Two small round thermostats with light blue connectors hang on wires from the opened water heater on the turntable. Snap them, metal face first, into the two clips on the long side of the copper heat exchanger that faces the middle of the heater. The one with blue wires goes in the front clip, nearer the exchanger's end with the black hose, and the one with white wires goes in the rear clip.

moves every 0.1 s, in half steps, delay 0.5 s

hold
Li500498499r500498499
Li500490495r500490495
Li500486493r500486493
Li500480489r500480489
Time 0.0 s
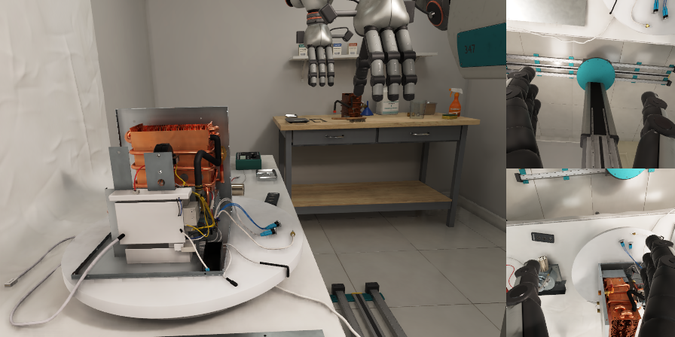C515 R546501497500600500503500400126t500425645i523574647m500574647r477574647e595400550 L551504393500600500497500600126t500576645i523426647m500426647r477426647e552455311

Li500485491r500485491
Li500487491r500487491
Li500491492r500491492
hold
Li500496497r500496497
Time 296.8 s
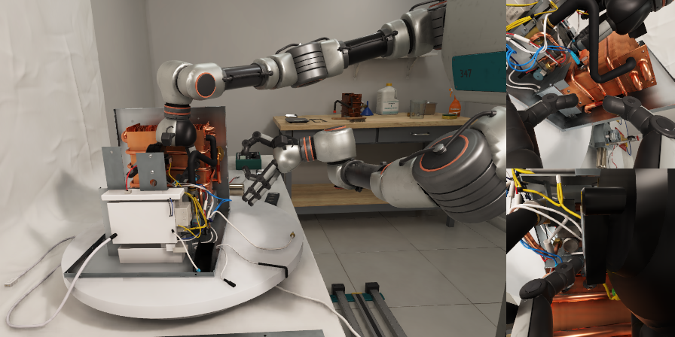C515 R452556446488599506401488495018t500481645i523599632m500517647r477603629e536491481 L493548452404520518495419559027t500523629i523398630m500478631r477398629e573533361

R498504501m500502500
R499504503i500503497
R500506500i500504496m500503500
R500506500i500503497
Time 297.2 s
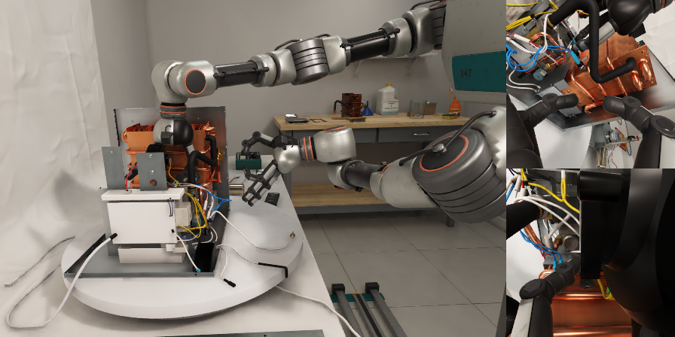C515 R452556446492600504401493488018t500481645i523600632m500517647r477603629e536489475 L493548452404520518495419559027t500523629i523398630m500478631r477398629e573533361

R500506500i500501499m500504501
Rm500505501
Ri500504496
Rm500506502
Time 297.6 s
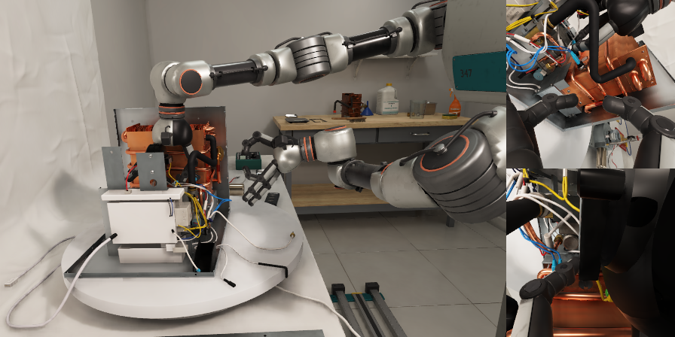C515 R452556446493600504401494487016t500481645i523599632m500515646r477603629e536489473 L493548452404520518495419559027t500523629i523398630m500478631r477398629e573533361

Ri500506495
Ri500506494m500507503
Ri500506494
R500502500i500505494m500508503
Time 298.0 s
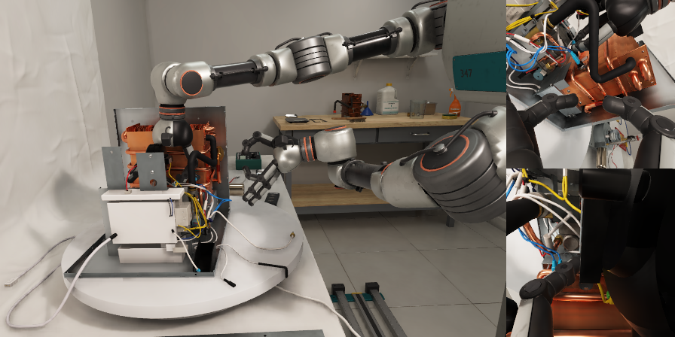C515 R452556446493600504401494487016t500481645i523598634m500515645r477603629e536489473 L493548452404520518495419559027t500523629i523398630m500478631r477398629e573533361

R500500500i500506494
R500498500i500506493
Ri500506493m500508502
R499500498i500506493
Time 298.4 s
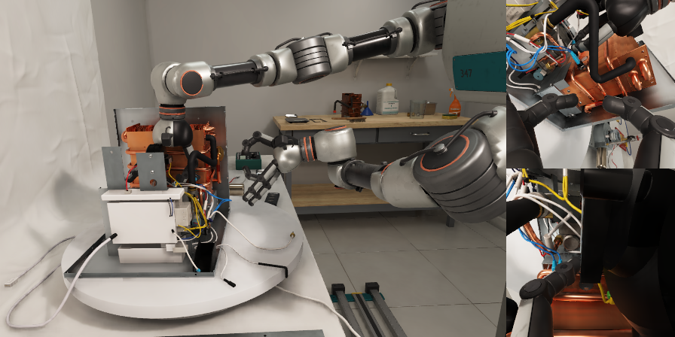C515 R452556446493600504401494487016t500481645i523600631m500515645r477603629e536489473 L493548452404520518495419559027t500523629i523398630m500478631r477398629e573533361

Ri500507491
hold
Ri500505493 Lt500500501
Ri500505493 Lt500506507m500494506
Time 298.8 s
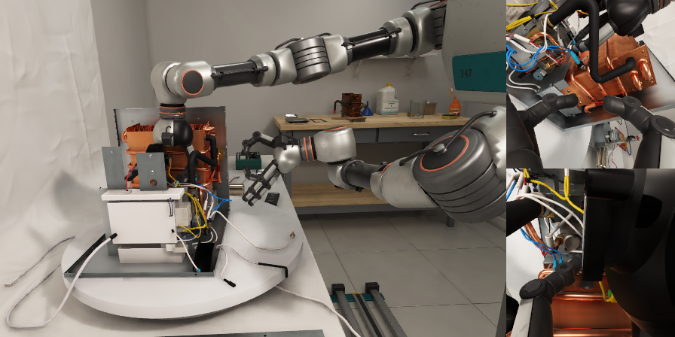C515 R452556447494600504401494487018t500481645i523602630m500517647r477603629e536489474 L493548452404520518495419559027t500523629i523398630m500478631r477398629e573533361

Ri500506492 Lt500520515m500478515
Ri500506492 Lt500540517m500460517
Ri500506492 Lt500542511m500455509
Ri500505493m500506501 Lt500533504
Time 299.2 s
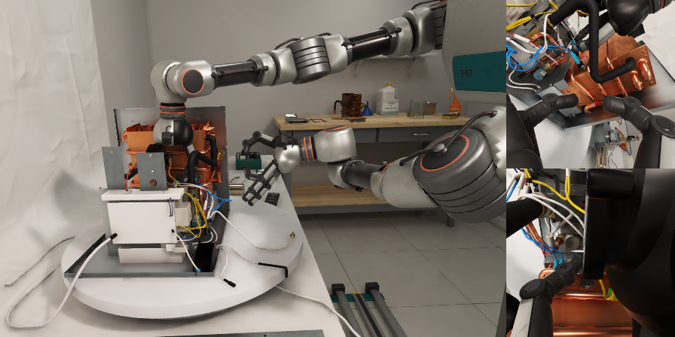C515 R452556446494600504401494487019t500481645i523605626m500518647r477603629e536489474 L493548452404520518495419559027t500523629i523398630m500478631r477398629e573533361

Lt500519498m500484498
Ri500504494 Lt500510498
Ri500503494 Lt500505498
Ri500503495 L499500498497500499500t500499499m500503500
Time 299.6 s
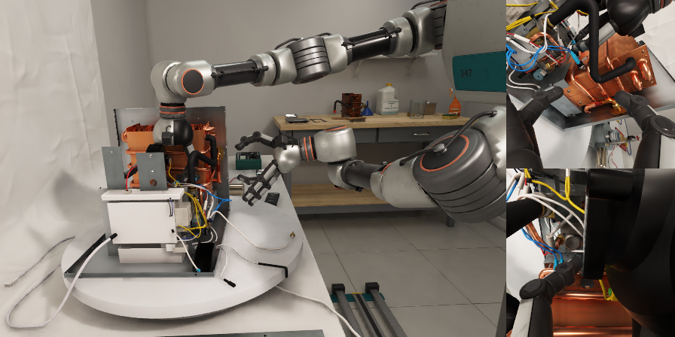C515 R452556446494600504401494487019t500481645i523608624m500518647r477603629e536489474 L493548452404520518495419559080t500548646i523398630m500449648r477398629e573533361

Ri500503495 L499496489486502494500t500492499m500509500
Ri500503495m500505502 L500494478472504489500t500489500m500512500
Ri500503495 L499494471467504487500t500489500m500511500
Ri500503495 L498494472467502487500t500491500m500511500
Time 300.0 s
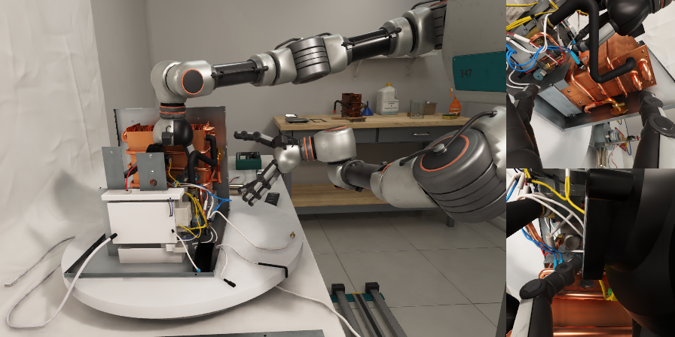C515 R452556446494600504401494487019t500481645i523609623m500518647r477603629e536489474 L493548452404520518495419559126t500574646i523398630m500426646r477398629e573533361

Ri500503495m500505501 L498496474466502485500t500493500m500511500
Ri500503495 L499496476464504486500t500494500m500511500
Ri500503495 L498498479464504486500t500494499m500511500
Ri500503495 L498498477467502487500t500494499m500511500
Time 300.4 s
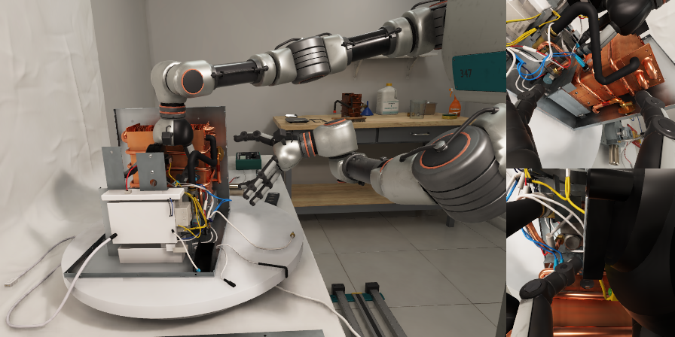C515 R452556446494600504401494487019t500481645i523608623m500518647r477603629e536489474 L494547449405527517492429570112t500566645i523398630m500436647r477398629e572532359

Ri500503495 L493500477467502487500t500493499m500511500e475468499
Ri500503495m500505501 L487504477466502485500t500492500m500512500e463448498
Ri500503495 L478506477469502486500t500491500m500512500e460438500
Ri500503495m500504501 L472508478472502487500t500491500m500512500e464440504
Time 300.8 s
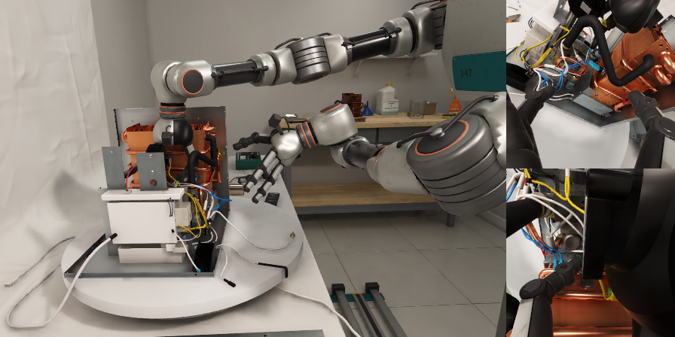C515 R452556446494600504401494487019t500481645i523608623m500518647r477603629e536489474 L494547443409540510488450586091t500558646i523398630m500449647r477398629e568528355

Ri500503495 L472510483474502488500t500491500m500512500e469444510
Ri500503495 L472510489477502489500t500491500m500512500e476448514
R500502500i500503495 L472512493480502492500t500490500m500506500e482460518
Ri500503495 L474512497486502494500t500488500m500505500e488470517
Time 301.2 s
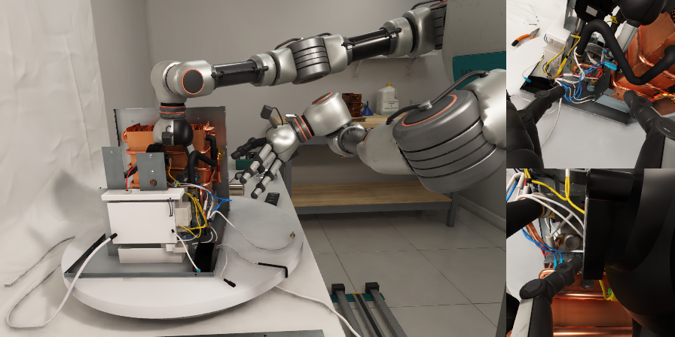C515 R452556446494600504401494487019t500481645i523608624m500518647r477603629e536489474 L492547438414550501486475596071t500550645i523398630m500462647r477398629e562520355

Ri500503495 L478510500t500488500e493480512
Ri500503495 L479510499t500488500e495484507
Ri500503495 L482512500t500498499m500504499e495486509
Ri500503495 L485510501t500496498i500501501m500508497r500502502e495486509
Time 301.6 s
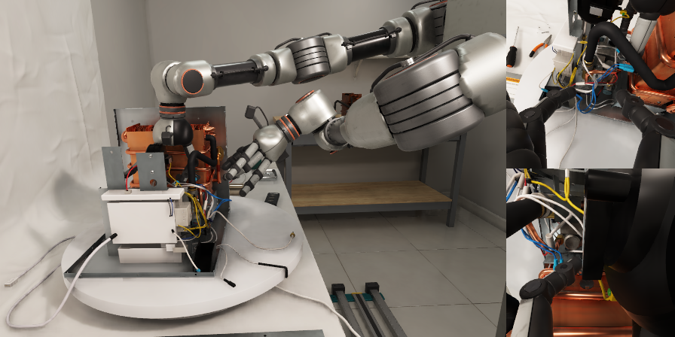C515 R452556446493600504401494487019t500481645i523608624m500518646r477603629e536489474 L486550434418556492487495599047t500541645i523398630m500476647r477398629e555508357

Ri500503495m500503502 L491506500t500495500i500500499m500499500r500499500
Ri500503494 Lt500496500m500502500r500500501
Lt500493499i500502502m500506498r500503503
Ri500504494m500503501 Lt500498500i500498498m500497500r500500499
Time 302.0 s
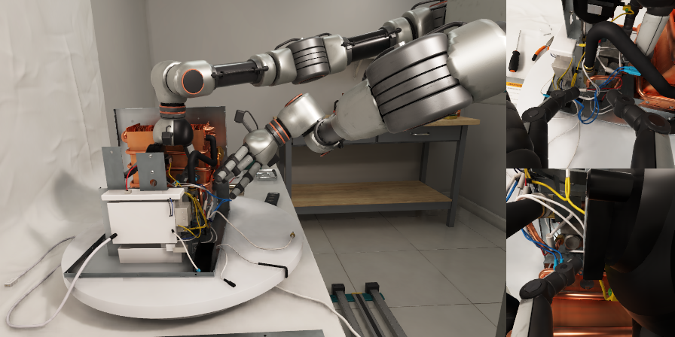C515 R452556446493600504401494487019t500481645i523608624m500518647r477603629e536489474 L481552434419557490487500599032t500528645i523398630m500479647r477398629e553503360

Ri500504494 L498502501i500496496m500495501r500499499
R500498500501502502500i500504494 L495510504
R500494500502502504500i500504494 L495518507m500497501
R498490501500502504500i500503494m500503500 L493520508
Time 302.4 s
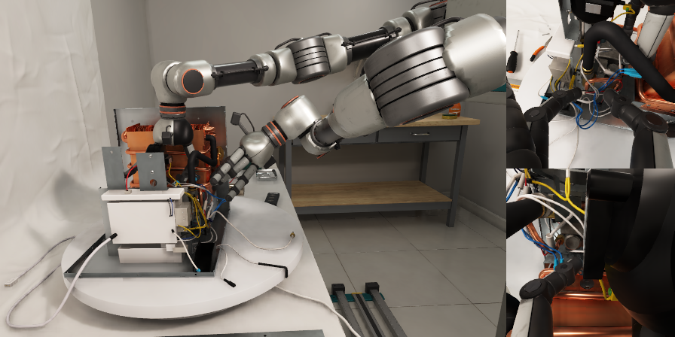C515 R452556446493600504401494487019t500481645i523608624m500518647r477603629e536489474 L479553434419557490487500599025t500525645i523401632m500482646r477398630e552501361

R498490501500502504500i500503495m500501500 L490520507
R499490498500502504500i500498502m500498499 L488518503
R499490498502504504500i500497503m500497499 L487516500
R499488498502504504500i500497503 L486512498
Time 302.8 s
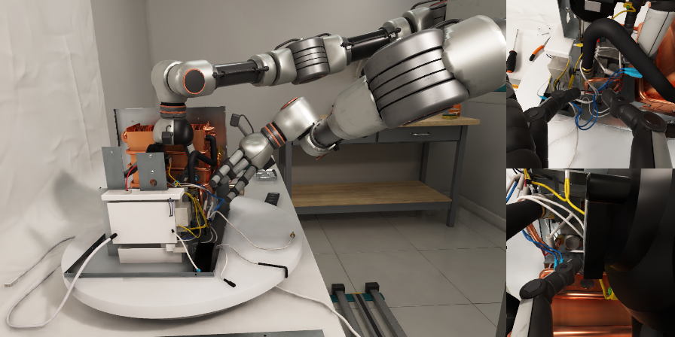C515 R452555446492600504401493488020t500481645i523608624m500519648r477603629e536489475 L479555434419557490487500599026t500523644i523401632m500479646r477398629e553501362

R499488498500502504500i500499501 L488508499
R500492500500502504500
hold
Ri500501499 L500500500
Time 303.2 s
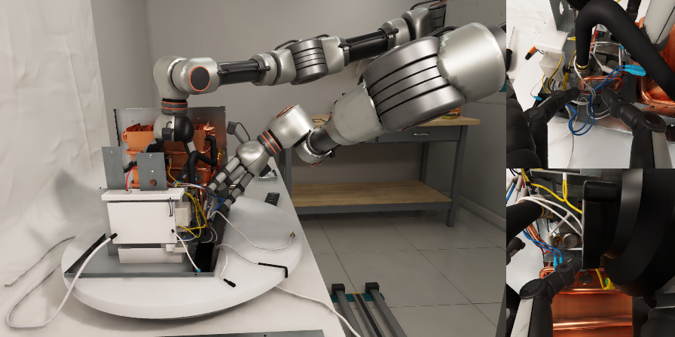C515 R452553446489599505401490489021t500481645i523606626m500520647r477603629e535489480 L476559435419557490487500599026t500523644i523401632m500479646r477398629e554503365

hold
Lt500498500i500496497m500502500
Lt500496500m500505500
hold
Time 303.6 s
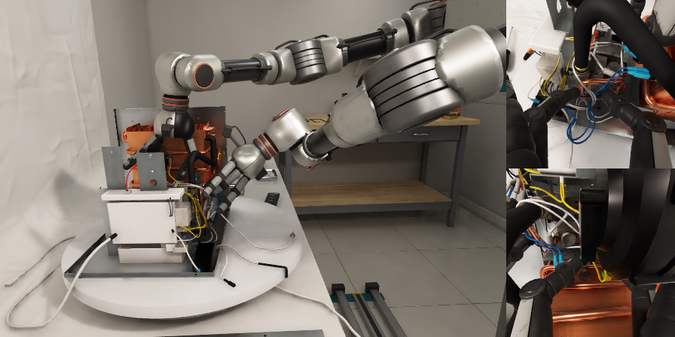C515 R451551446486599506401487491019t500481645i523602630m500518647r477603629e535489482 L474560435419557490487500599026t500523644i523401632m500479646r477398629e554504366

Lt500496500m500505500
Lt500496500m500505500
Lt500496500m500505500
Lt500496500m500505500
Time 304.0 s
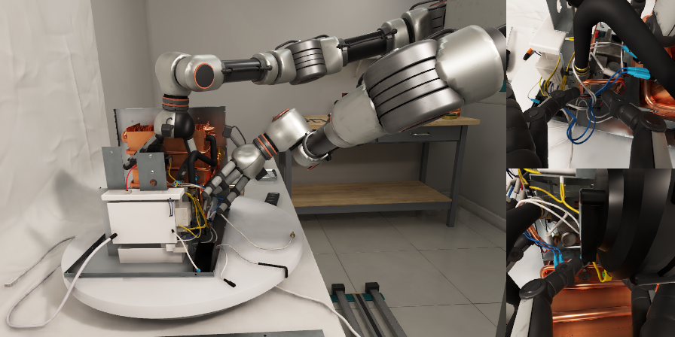C515 R451551446486599506401487491019t500481645i523602630m500518647r477603629e535489483 L474560435419557490487500599025t500523645i523400631m500480646r477398629e554504366

Lt500495500m500505500
Lt500495500m500506500
Lt500495500m500506500
Lt500495500m500506500
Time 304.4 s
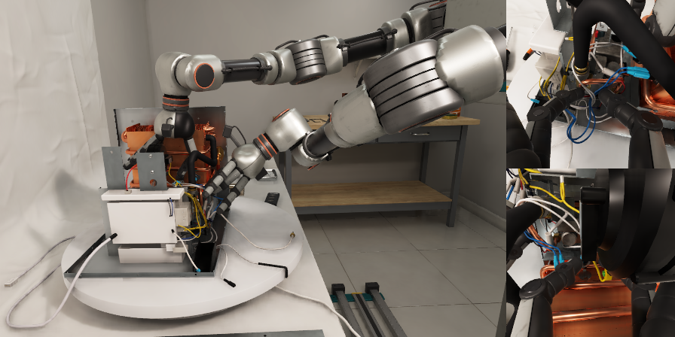C515 R451551446486599506401487491019t500481645i523601630m500518647r477603629e535489482 L474560435419557490487500599016t500519645i523398629m500485647r477398629e554504366

Lt500494500m500506500
Lt500494499m500507499
Lt500493499m500507499
Lt500494498i500501500m500507497
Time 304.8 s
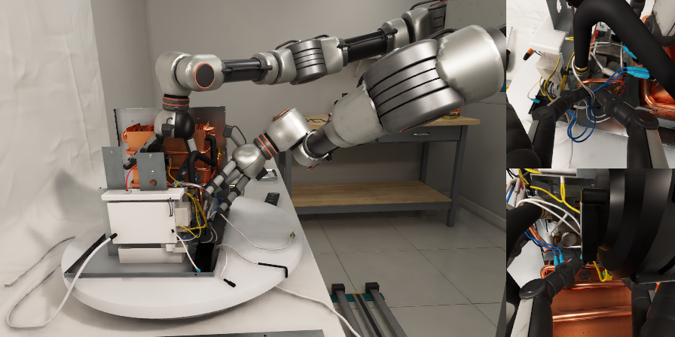C515 R452551446486599506401487491019t500481645i523601630m500518647r477603629e535489482 L474560435419557490487499599009t500516645i523397629m500489647r477398629e554504366

Lt500491496i500503503m500512494r500504504
Lt500489495i500506505m500516492r500506505
Lt500490496i500506505m500513494r500506505
Li500506505m500513494r500506505
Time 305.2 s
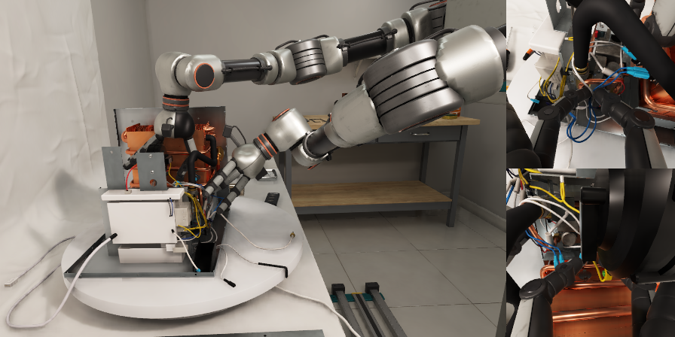C515 R451551446486599506401487491019t500481645i523601630m500518647r477603629e535489482 L474560435419557490487499599002t500513646i523397629m500494648r477398629e554504366

Lt500489496i500506505m500514493r500506505
Lt500488495i500507505m500515492r500507505
hold
L499500498499500503500i500504503
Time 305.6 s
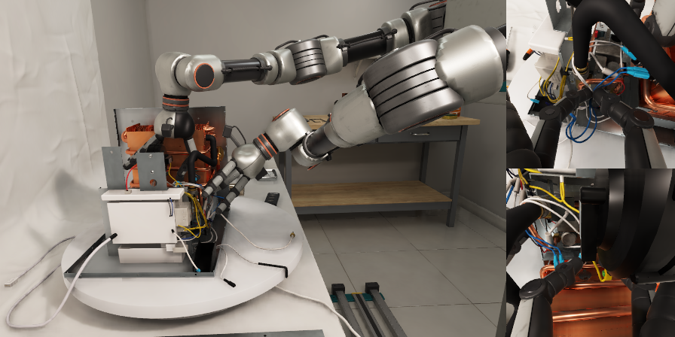C515 R451551446486599506401487491019t500481645i523601630m500518647r477603629e535489482 L474560435419557490487500599000t500512646i523401632m500496647r477402633e554504366

L499502498499500507500i500505503r500504502
L502502499498500510500r500505503
L502502499498500510500i500502501r500505503
L502502499499500512500i500502501r500505503
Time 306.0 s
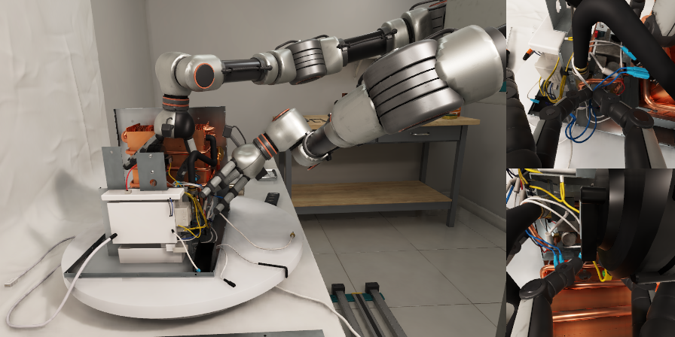C515 R451551446486599506401487491019t500481645i523601630m500518647r477603629e535489482 L474560435419557490487500599000t500512646i523409638m500496647r477409639e554504366

L502502499499500512500i500502501
L499500498499500512500r500502501
L499502498499500512500i500503501
L502502499499500512500
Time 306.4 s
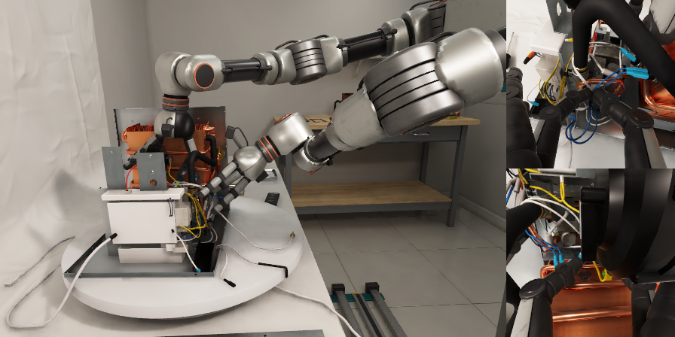C515 R451551446486599506401487491019t500481645i523601630m500518647r477603629e535489482 L474560435416553489488500599000t500512646i523414642m500496647r477414641e555505366

L502502499499500512500i500503501r500501500
L502502499499500512500i500504502
L499502498499500512500i500504502r500501500
L499500498497500508500r500502501
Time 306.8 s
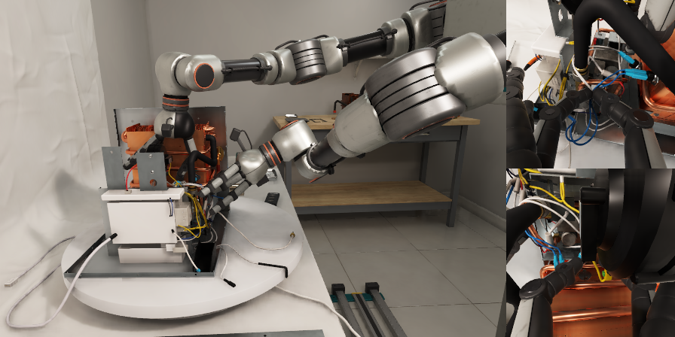C515 R451551446486599506401487491019t500481645i523601630m500518647r477603629e535489482 L474560435411545489488500599000t500511646i523416643m500496647r477418644e555506367

L502500499r500503501
hold
hold
L499498498500498504500
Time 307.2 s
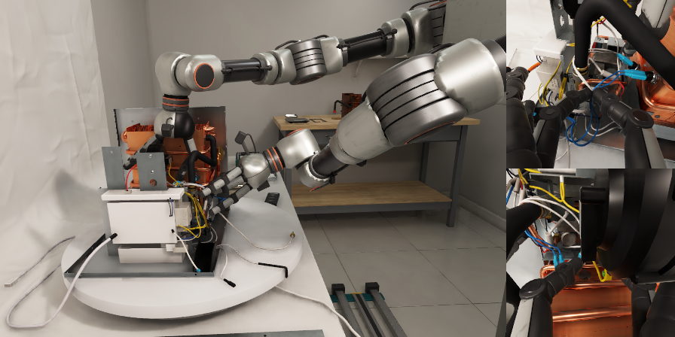C515 R451551446486599506401487491019t500481645i523601630m500518647r477603629e535489482 L474561435408537489488499599000t500511646i523420644m500496647r477419644e557508368

L499494498500498509500
L500492500500500509500
L498490501498500510500
L497490499498500510500
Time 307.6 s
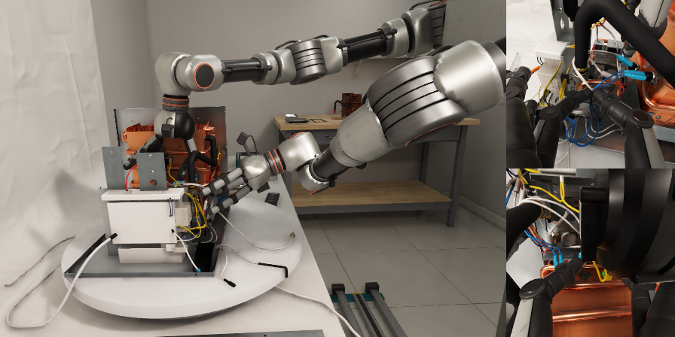C515 R451551446486599506401487491019t500481645i523601630m500518647r477603629e535489482 L474561435407535488488500599000t500511646i523422645m500496647r477422645e557509369

L497490499498500510500
L498490501500500509500
L499490503500500509500
L499490503
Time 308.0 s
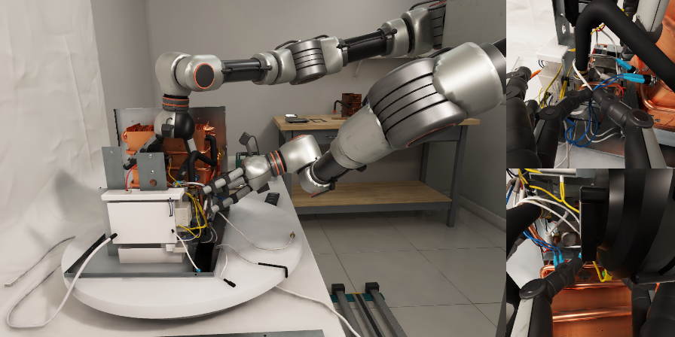C515 R451551446486599506401487491019t500481645i523601630m500518647r477603629e535489482 L475560435405530488487500599000t500511645i523422645m500496647r477422645e557510369

hold
hold
L499496503
L499500503
